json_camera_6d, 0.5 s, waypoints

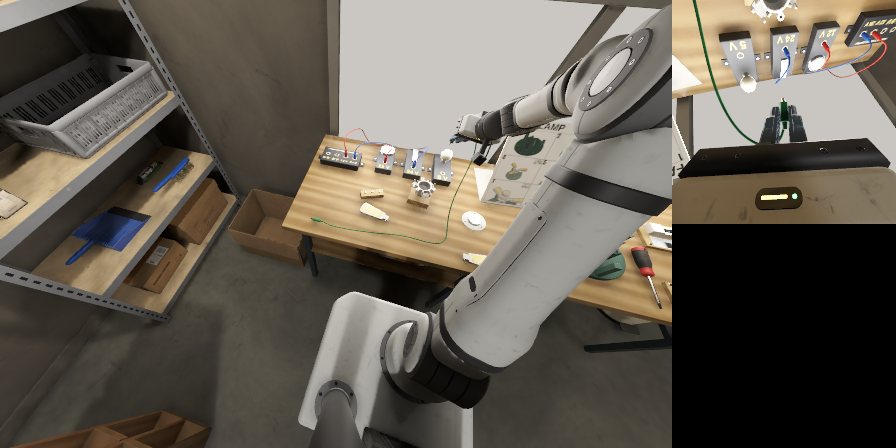R 380 -270 711, -11 -16 98, -96 -23 -15, 11. Base. Camera 707, 0 -53 -85
{"arm": {"position": [0.380, -0.270, 0.711], "rotation": [-0.252, 0.959, 0.130, -0.962, -0.233, -0.145], "gripper": 0.011}, "base": [0.000, 0.000, 0.000]}

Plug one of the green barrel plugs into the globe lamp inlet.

{"arm": {"position": [0.429, -0.243, 0.866], "rotation": [-0.018, 0.985, 0.172, -1.000, -0.017, -0.006], "gripper": 0.000}, "base": [0.000, 0.000, 0.000]}
